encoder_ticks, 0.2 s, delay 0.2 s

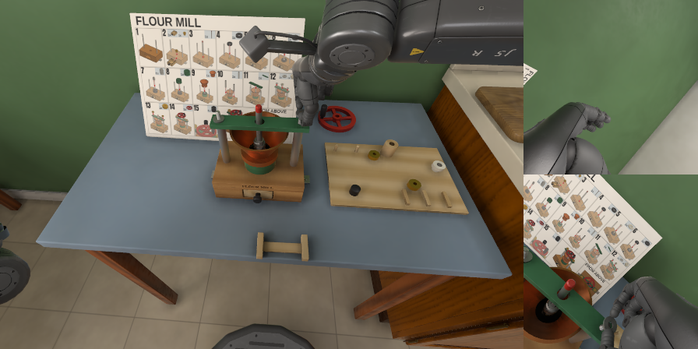R joints 125 28 -103 108 -103 72 -103, 505 -43 998, 0 -1 -100, 99 13 0, 8, tips 18 30 107, 18 62 108, 6 45 65, -10 42 58, -22 42 52. L joints -36 50 26 133 -103 -57 -41, 309 442 1122, 0 0 100, -97 -26 0, 96, tips 15 11 123, 21 -104 125, 4 -105 125, -12 -105 122, -28 -103 103. Torso joints 212. Base. Head 4 45. Camera 132 7 1291, 61 4 -79, 6 -100 -1
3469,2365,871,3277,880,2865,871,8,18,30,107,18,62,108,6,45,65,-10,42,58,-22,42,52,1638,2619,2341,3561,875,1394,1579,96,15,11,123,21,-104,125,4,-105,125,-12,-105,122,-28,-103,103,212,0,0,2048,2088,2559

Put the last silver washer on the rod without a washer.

3460,2365,863,3283,866,2857,882,0,18,33,105,18,57,106,6,44,65,-10,41,58,-21,42,52,1638,2619,2341,3562,875,1394,1579,96,15,11,124,21,-104,124,4,-105,125,-12,-105,122,-28,-103,104,212,0,0,2048,2088,2560
